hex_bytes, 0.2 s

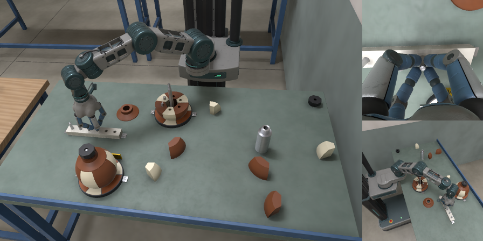R -446 872 788, 0 100 0, 55 0 -83, 13, tips 0 -16 157, 16 0 157, 0 16 157, -17 0 157. Base. Camera 1785, -6 74 67, 100 9 0

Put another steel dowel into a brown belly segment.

800800800800800800FAB8008168017DB8008008007E680081F800808800800800
